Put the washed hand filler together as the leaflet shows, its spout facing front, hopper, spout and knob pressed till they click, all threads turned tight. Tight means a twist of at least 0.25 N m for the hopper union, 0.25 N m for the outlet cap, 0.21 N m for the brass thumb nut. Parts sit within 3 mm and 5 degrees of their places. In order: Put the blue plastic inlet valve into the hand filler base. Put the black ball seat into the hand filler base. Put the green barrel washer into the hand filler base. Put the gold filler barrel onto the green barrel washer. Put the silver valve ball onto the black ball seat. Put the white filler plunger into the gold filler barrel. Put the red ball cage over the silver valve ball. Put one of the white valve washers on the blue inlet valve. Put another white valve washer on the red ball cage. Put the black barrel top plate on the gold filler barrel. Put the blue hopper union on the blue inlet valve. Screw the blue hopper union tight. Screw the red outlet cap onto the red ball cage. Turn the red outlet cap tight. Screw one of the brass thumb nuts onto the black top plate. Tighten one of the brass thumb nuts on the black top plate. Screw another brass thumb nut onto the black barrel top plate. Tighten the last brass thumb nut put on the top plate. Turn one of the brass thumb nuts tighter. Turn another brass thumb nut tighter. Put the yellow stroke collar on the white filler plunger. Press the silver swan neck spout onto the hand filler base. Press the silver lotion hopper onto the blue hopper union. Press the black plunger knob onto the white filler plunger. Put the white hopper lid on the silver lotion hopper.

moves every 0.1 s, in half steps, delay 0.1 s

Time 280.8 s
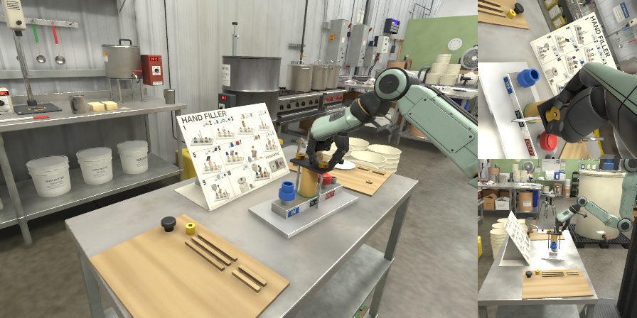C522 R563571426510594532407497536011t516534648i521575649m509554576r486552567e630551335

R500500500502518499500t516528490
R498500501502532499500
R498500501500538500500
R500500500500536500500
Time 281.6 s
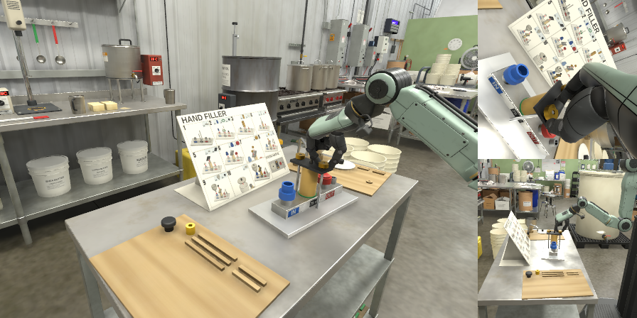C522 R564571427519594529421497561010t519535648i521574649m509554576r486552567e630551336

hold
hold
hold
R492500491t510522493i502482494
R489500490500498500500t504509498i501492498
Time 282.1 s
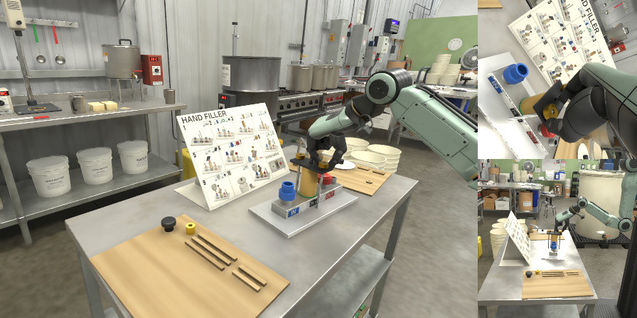C522 R565570428519594529420497561010t520536648i521574649m509554576r486552567e631551336

R491500489498496501500t501500500i500499500
R492500491498494501500t501500500i500501500
R493502492500492500500t502500500
R496502493500488500500t502501499i500500499
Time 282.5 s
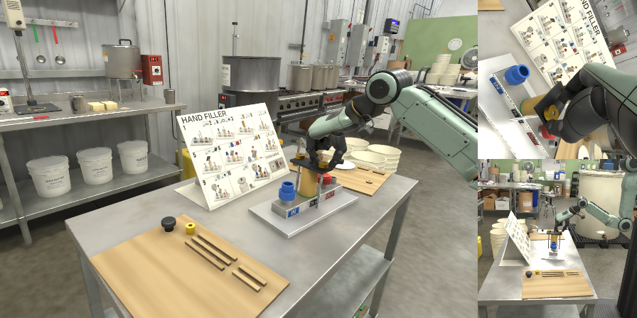C522 R564570427518594529419497559013t518533648i521576650m509554576r486552567e631551335

R500500496500478500500t503500499i500501499
R502500499500470500500t503499499i500502499
R502500499498466501500
R502500499498466501500i500501500
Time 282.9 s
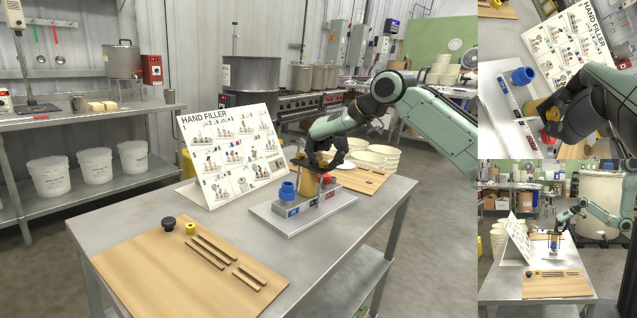C522 R563571426514594532412497548016t520531648i521578649m509554576r486552567e631551334

R502500499500466500500t499502501i500501501m499498513r501497512
R503500501500466500500t499509499i501493499m499498511r501497509
R503500501500466500500t500518496i502485496m500500504r500499504
R503500501498466501500t499497501i499504501m500500503r500499504
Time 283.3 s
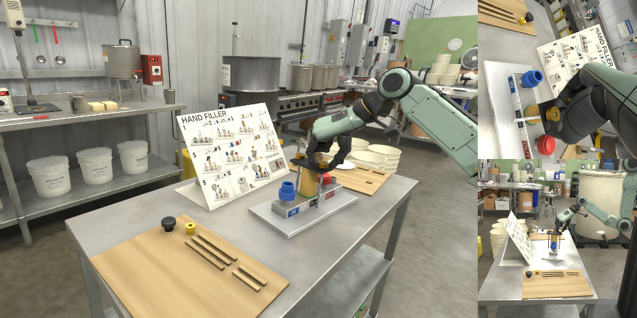C522 R563571426504594534402497520014t520533648i521579649m508552585r487549576e629551336

R503498501498466501500t498494502i498507502m500500503r500499504
R500500500499466498500t498493502i499508502m500500503
R500500500499466498500t499497500i500503500m500501502
R503500501498468501500t500500499i500499499
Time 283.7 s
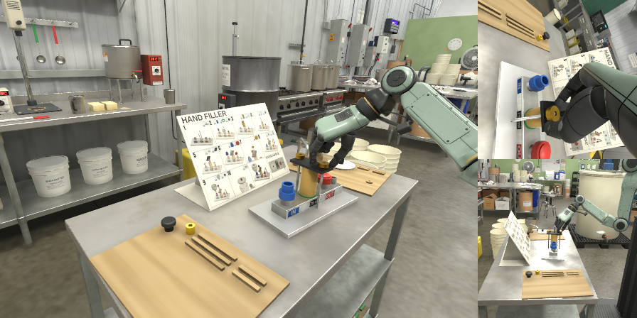C522 R564570426495594534400497494020t519529649i520584650m508552588r487548580e627551341

R504500502498468501500
R503502501499466498500t500501500i500499500
R503500501499466498500
R503500501499466498500
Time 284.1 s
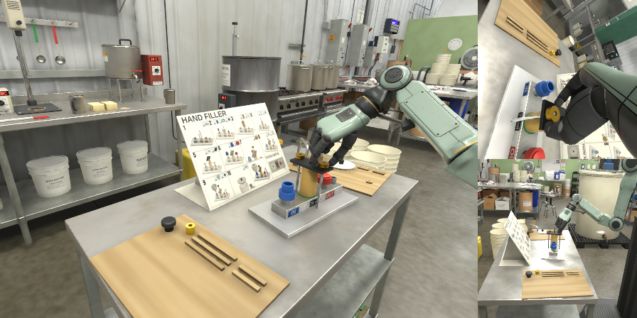C522 R564571426486594532405497468020t519529649i520583650m508553589r487548580e624551348

R501500502500466500500
R501500502498468501500
R501500502497482499500
hold
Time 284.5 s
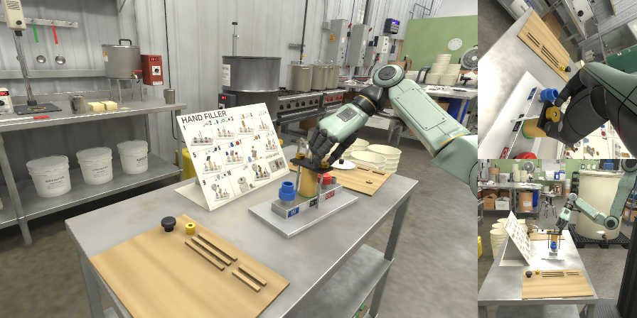C522 R564571426478594527416497445019t519530649i520583650m508553589r487548580e622550356

hold
R502500499500500500500
hold
R500500500
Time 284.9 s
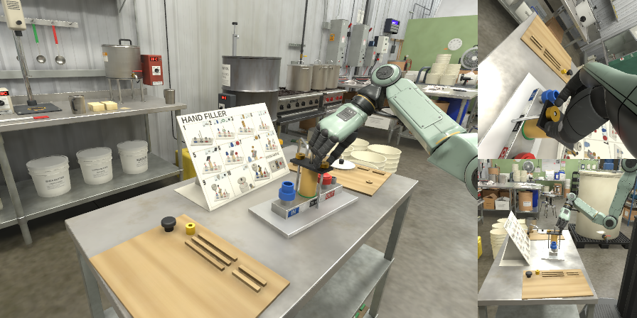C522 R564571426478594526418497443019t519530649i520583650m508553589r487548580e622549357

Rt500502500i500499500
Rt500505500i500496500
Rt500505500
Rt500500499i500495500
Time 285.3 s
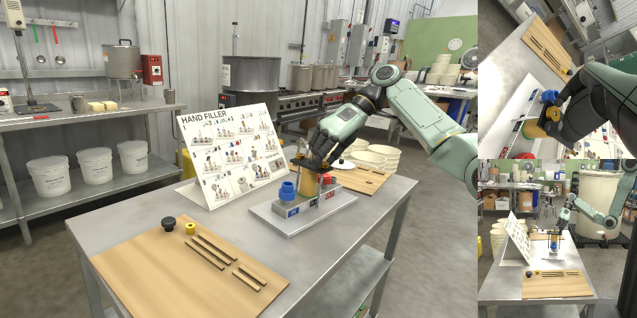C522 R564571426478594526418497443018t520531649i520582650m508553589r487548580e622549357

Rt500500499i500495500
Ri501495500
Rt500504500i500497499
Rt501512498i502490497m500500498r500501497
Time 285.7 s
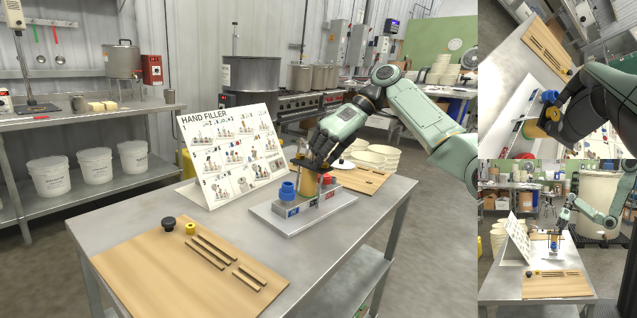C522 R564571426478594526418497443015t520531648i521577650m508553589r487548580e622549357

Rt502521494i503481493m500500496r500500496
Rt502526491i504475490
Rm500500496r500500497
Rt503525492i505474491m500500496r500500497
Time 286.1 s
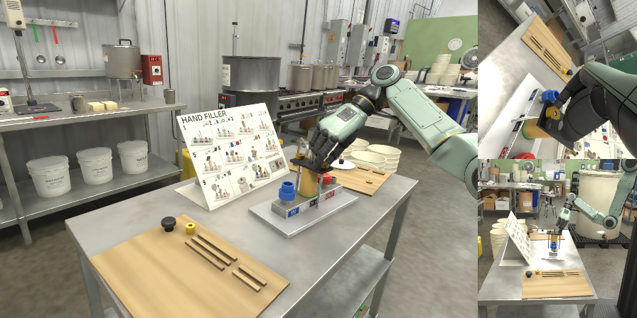C522 R564571426478594526418497443010t519535648i521576649m508553586r487548576e622549357

Rm500500496r500500497
Rm500500496r500501497
Rt502526492m500500496r500501497
R502500499500502500500
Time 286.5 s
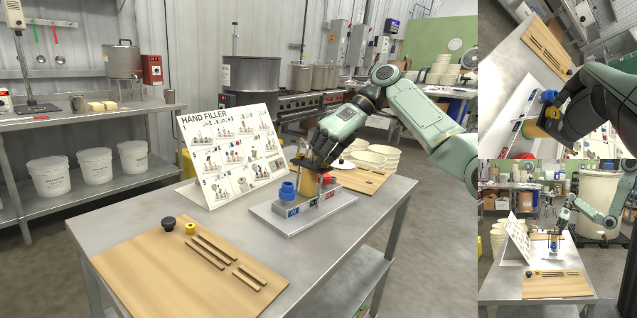C522 R564571426478594526418496444010t520535648i523575650m508553581r487549572e622549357

R501500497500514500500i502474490m500500497r500501497
R498500497502528499500
R498500497502536499500
R497500499500538500500t505526491i503475490m500501499r500502498
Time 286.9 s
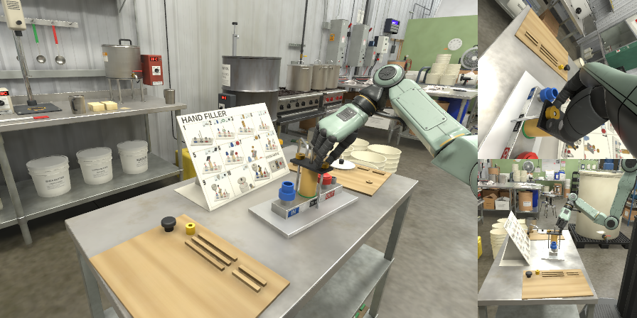C522 R564571426481594528412497453010t518535648i522575650m508553577r487550569e623550353

R498500501500536500500
R499498503502534499500t510527491i503476491
R500498504503522501500
Rt513528491
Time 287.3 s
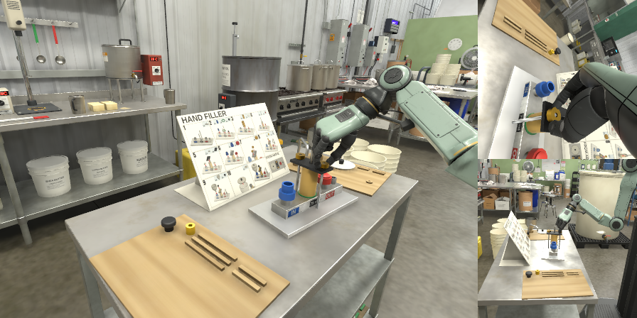C522 R563571426490594532403497478011t513534648i522574649m508554576r486552567e625551345

R503498505502504499500
Rt515529491i503478492
hold
R502498503t512522494i501483494
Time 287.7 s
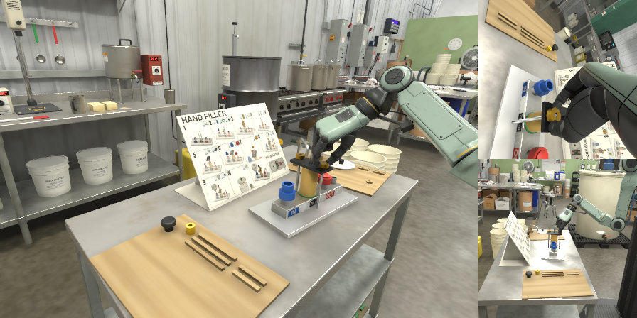C522 R563571426490594532402497481011t513534648i523574649m508554576r486552567e625551344

R501500502500500500500t503507498i499494498
R500500500500498500500t499500500i499500500
Rt500499500i500501500
R499500503
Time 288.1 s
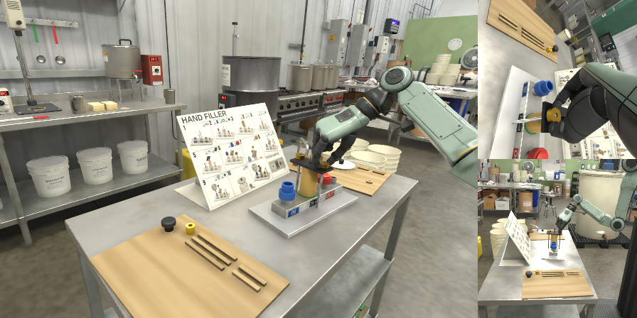C522 R563571425490594532402496479014t511532648i523575649m508554576r486552567e625551344

Rt501500500i500501500
Rt501498500i500502500
R499500498t503493500i498507500m500499504r500498504
R499498498t505491500i497513500m500499507r500497507
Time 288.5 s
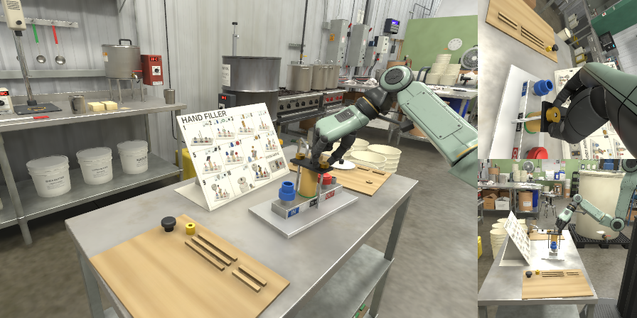C522 R563571426490594532402496480017t513530648i523578650m508554576r486552567e625551345

R500482500t505495500i498509500m500500507r500497508
R500464500499500498500t504499500i499504500m500500507r500499507
R492448495m500499506r500500505
R480440486497498499500m500499505r500500503
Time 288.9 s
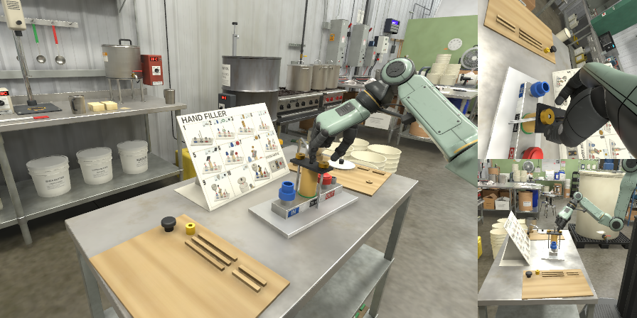C522 R563565425491594532402497480028t518524648i520588650m508553585r487549577e625551346

R455454471492492498500r500500502
R435476457486488496500
R424502454486488496500
R419522457488488495500
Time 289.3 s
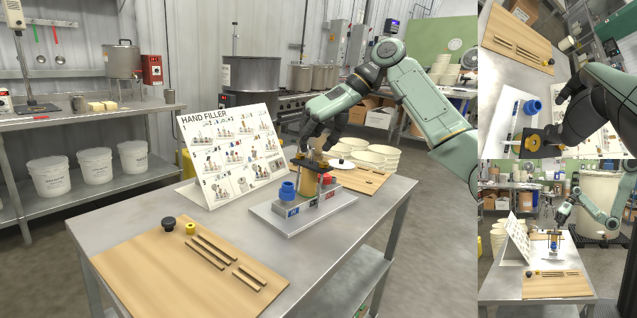C522 R552557418491596526403498474027t519524648i520588650m508552589r487549579e620550353

R418532463488488495500
R416534468488488495500
R413536475489488497500
R410536481490490499500
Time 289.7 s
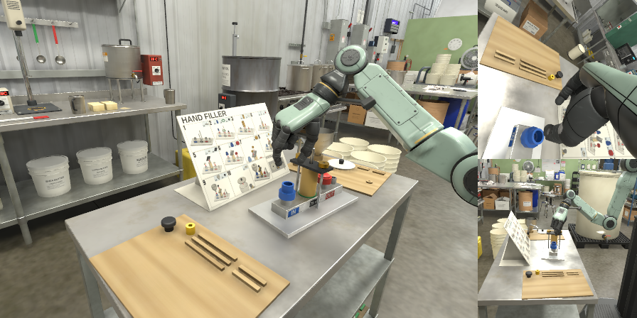C522 R534564409494598516406500466027t519524648i520588650m508552589r487549579e614549357

R411538483490492499500
R412538485492492498500
R410536486493492500500
R410536486493492500500
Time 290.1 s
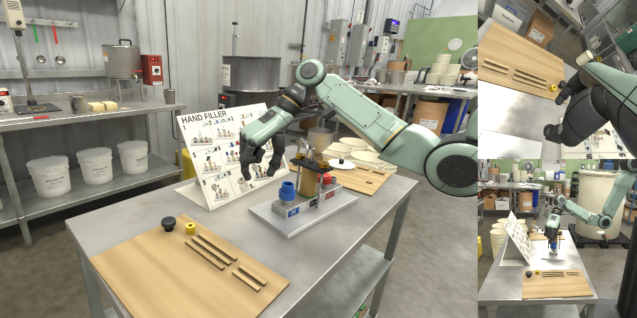C522 R514572405496599509409500460027t519524648i520588650m508552589r487549579e603546362

R412536485495492499500
R411536483495494499500
R412536480495494499500
R413536479495494499500
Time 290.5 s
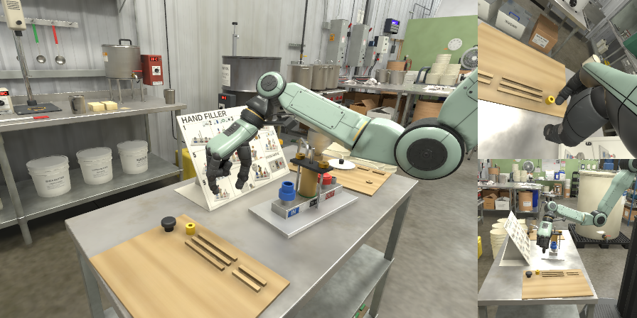C522 R497579402498600505411501455027t519524648i520588650m508552589r487549579e590540367

R415538478496494500500
R420540478496494500500
R441548484
R465556488
